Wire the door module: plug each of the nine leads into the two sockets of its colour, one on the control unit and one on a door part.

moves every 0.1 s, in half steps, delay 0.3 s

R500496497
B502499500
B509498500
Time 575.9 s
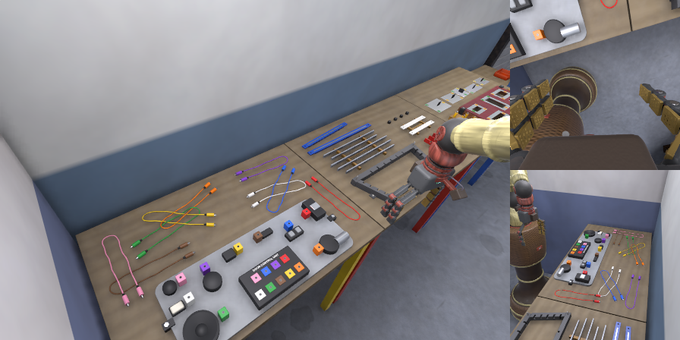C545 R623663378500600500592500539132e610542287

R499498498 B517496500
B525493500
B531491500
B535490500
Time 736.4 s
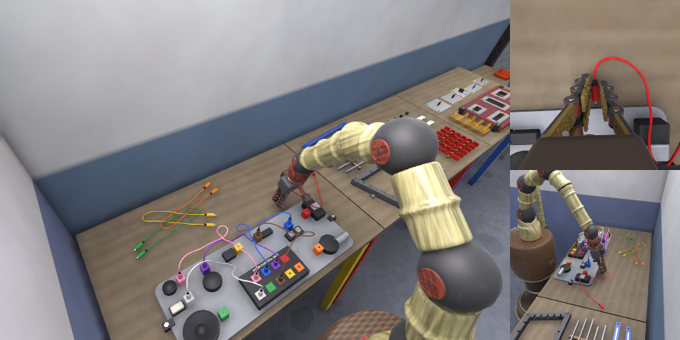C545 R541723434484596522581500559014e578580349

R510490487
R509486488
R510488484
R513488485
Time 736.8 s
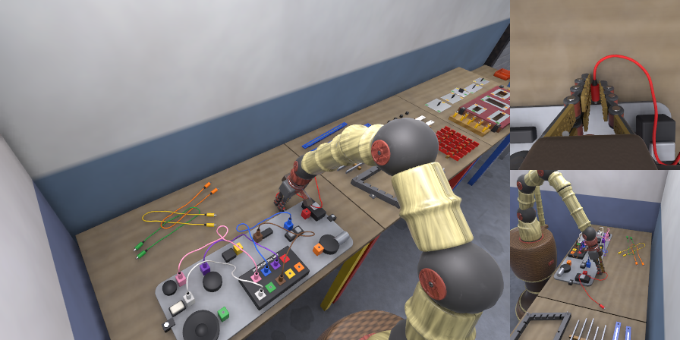C545 R543725432483596523581500559014e578580349

R513490485
R512492486
R510496487
R507494492499500498493
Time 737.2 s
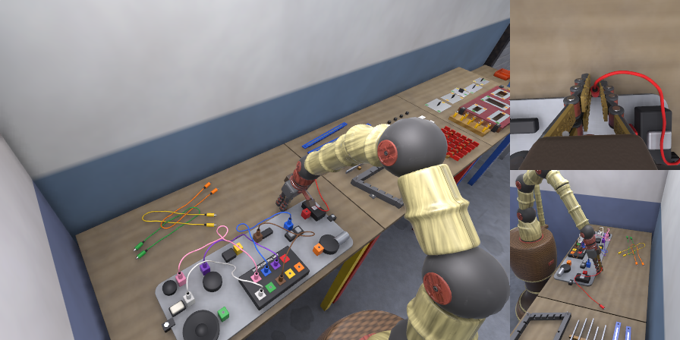C545 R545723429483596523581500559014e579578346

R503480495
R500460500
R501430504
R505410503
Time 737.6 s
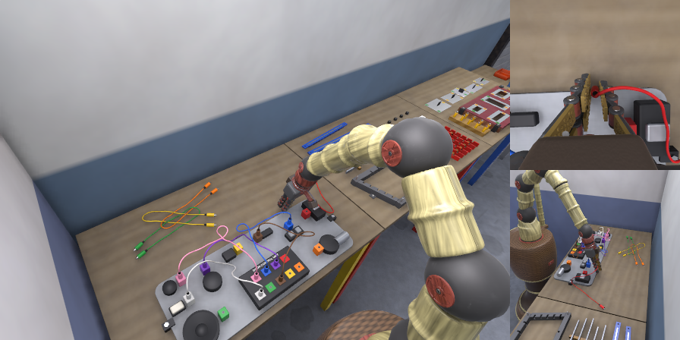C545 R546722427484596522581500559014e580577345

R526406495496500498500
R550418483493500495500
R574452475491500495500
R586482471489500493500
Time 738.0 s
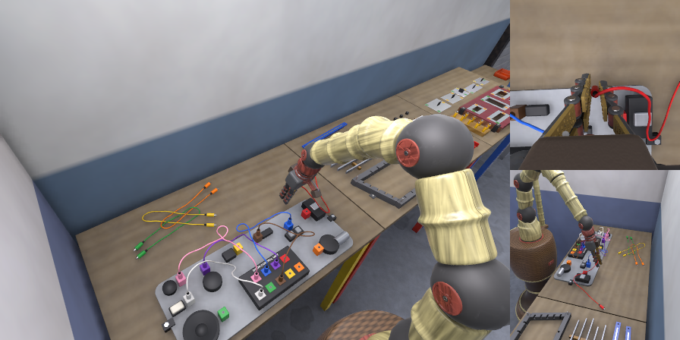C545 R547707428484596522581500559013e582571338

R573506476492500493500
R547514486493500495500
R523512490
Re499494511
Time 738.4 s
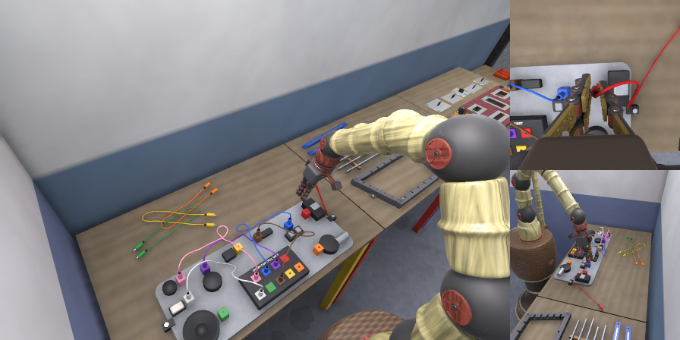C545 R562698423488598516581500559013e589565331

hold
hold
R502506499502500499500
R500516500
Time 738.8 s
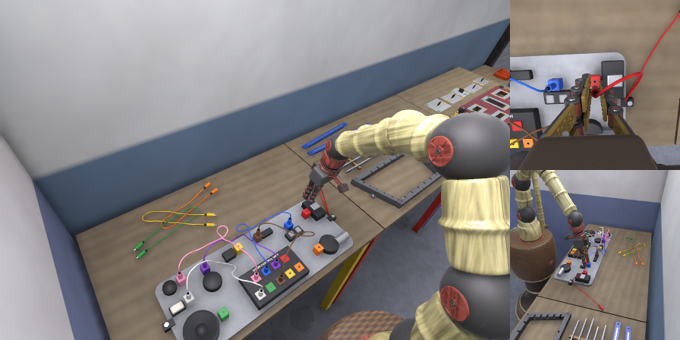C545 R567701421490599514581500559013e590565332

R497528500
R497532502500500497500
R500532500
R502526499
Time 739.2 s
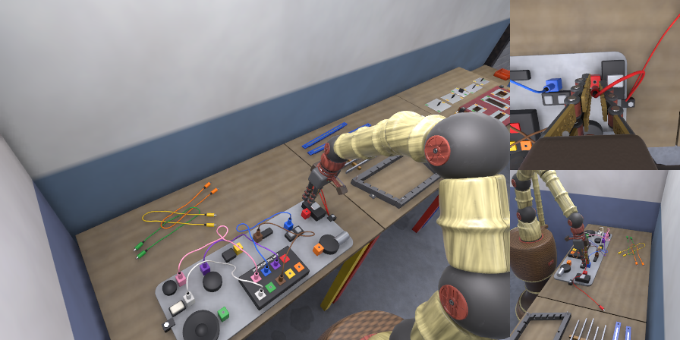C545 R566703421490599514581499559013e590566333

R502520496
R502516496
R502514499
R502514499
